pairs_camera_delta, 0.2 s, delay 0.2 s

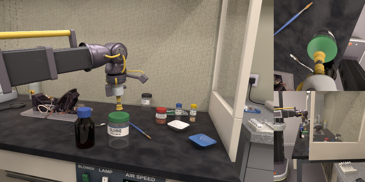R -61 63 635, 6 95 29, 17 28 -94, 40. Camera 337, 3 -97 -22

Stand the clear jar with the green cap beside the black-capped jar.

position x=-2 y=+24 z=+2 rotation rx=-4.0 ry=-1.2 rz=+4.7 grip=-40
